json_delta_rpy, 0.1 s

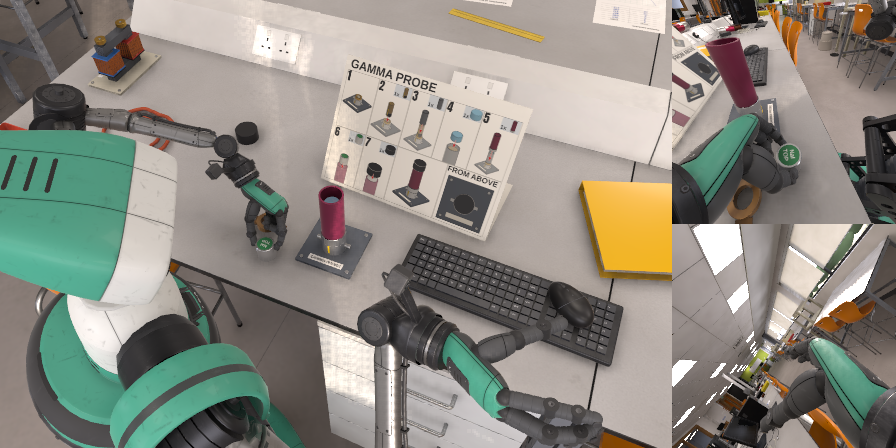R 391 -454 438, 83 -54 17, -56 -82 10, 96, tips 15 -12 123, 21 106 124, 4 106 125, -13 107 122, -28 104 102. L 319 182 37, -38 -34 -86, -66 75 0, 21, tips 15 -21 124, 15 -71 125, 6 -44 64, -10 -41 57, -22 -40 52. Base. Camera 52 -539 1019, 33 53 -78, 83 -56 -4

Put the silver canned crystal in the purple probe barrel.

{"left": {"position": {"x": 3.2, "y": 0.0, "z": 9.6}, "rotation": {"roll": 0.0, "pitch": 0.0, "yaw": 1.0}, "grip": 0.07, "middle": {"middle_x": 0.0, "middle_y": -1.0, "middle_z": -0.5}, "ring": {"ring_x": 0.2, "ring_y": -1.0, "ring_z": -1.4}}}
